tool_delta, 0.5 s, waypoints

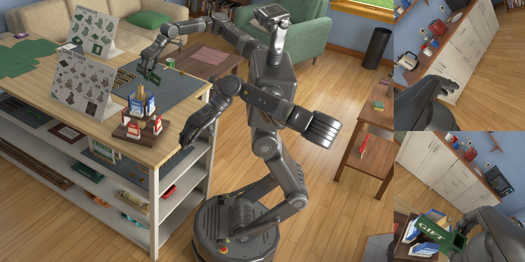R -178 856 1595, -18 98 -2, -63 -13 -76, 27, tips 16 25 124, 24 67 125, 6 67 125, -10 43 55, -22 42 51. L 54 768 972, 0 100 0, 89 0 45, 96, tips 15 12 123, 21 -106 124, 4 -106 125, -13 -107 122, -28 -104 102. Base. Camera 1183, 4 60 80, 100 -7 0

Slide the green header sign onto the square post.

R517559484493504458485t500514497i498494498m499493498r500499500l501500500 L500500500 B500500500
